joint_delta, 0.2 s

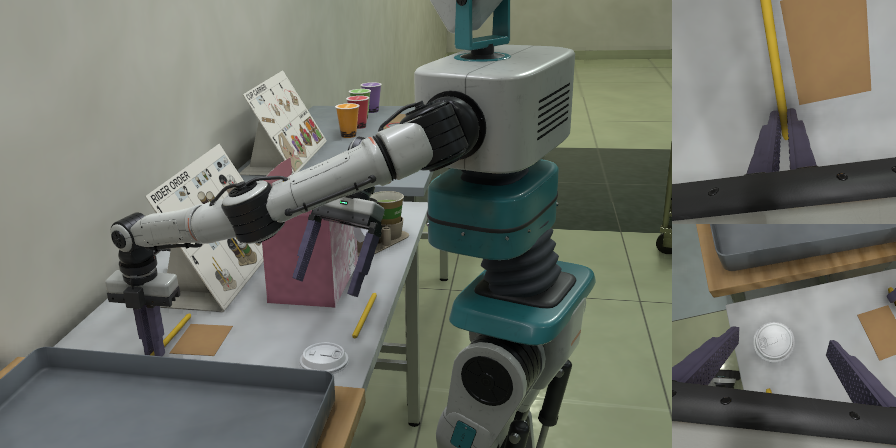R joints 60 -3 -85 104 -128 69 18, 277 235 151, 4 57 -82, 100 -6 0, 120. L joints 64 40 -75 43 -99 73 -70, 573 418 14, 2 -6 -100, -95 -33 0, 10. Torso joints 395. Base. Camera -485 1319 775, 52 -77 -36, -84 -54 -5

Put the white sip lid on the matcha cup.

R432480441468373479593502 L500500500500500500500498 B500500500
